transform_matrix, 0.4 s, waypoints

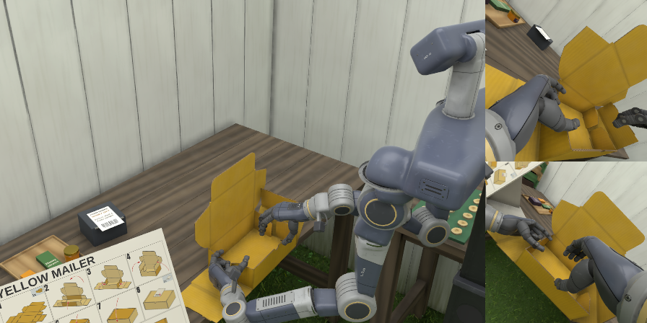R 432 103 936, 33 10 -94, 87 36 34, 54, tips 15 12 124, 21 81 125, 4 82 125, -12 82 122, -27 81 111. L 511 195 878, 24 -97 -5, -97 -24 2, 44, tips 18 -7 125, 14 -88 125, 6 -44 75, -10 -40 66, -22 -39 60. Base. Camera -274 1141 1904, 54 -68 -50, -78 -62 0
right matrix: -0.371 0.869 0.328 0.432 0.928 0.357 0.104 0.103 -0.027 0.343 -0.939 0.936; gripper: 0.054; thumb: 0.015 0.012 0.124; index: 0.021 0.081 0.125; middle: 0.004 0.082 0.125; ring: -0.012 0.082 0.122; little: -0.027 0.081 0.111
left matrix: 0.031 -0.971 0.238 0.511 -0.039 -0.239 -0.970 0.195 0.999 0.021 -0.045 0.878; gripper: 0.044; thumb: 0.018 -0.007 0.125; index: 0.014 -0.088 0.125; middle: 0.006 -0.044 0.075; ring: -0.010 -0.040 0.066; little: -0.022 -0.039 0.060
base: 0.000 0.000 0.000

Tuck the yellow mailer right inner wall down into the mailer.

right matrix: -0.722 0.598 0.348 0.450 0.665 0.739 0.108 0.038 -0.193 0.310 -0.931 0.971; thumb: 0.015 0.013 0.124; little: -0.027 0.085 0.110
left matrix: 0.062 -0.971 0.231 0.508 -0.033 -0.233 -0.972 0.193 0.998 0.053 -0.046 0.866; gripper: 0.051; thumb: 0.000 -0.002 0.121; index: 0.009 -0.094 0.124; little: -0.021 -0.039 0.060
